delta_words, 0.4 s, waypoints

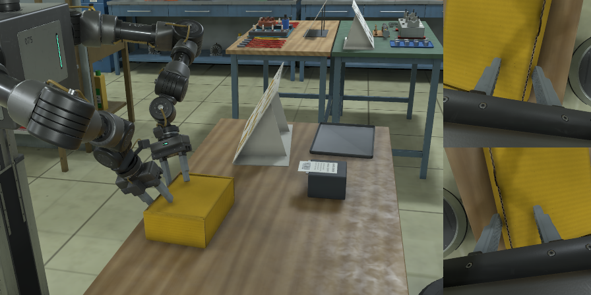R -184 641 1226, 45 84 30, 88 -38 -28, 48. L -146 639 1343, 19 84 -51, -88 38 29, 48. Base. Camera 726, -1 37 93, 100 3 0

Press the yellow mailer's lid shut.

R left 2 down 5 away 1 tipaway 0 open 8 L right 8 up 35 away 6 tipaway 0 open 8 B500500499
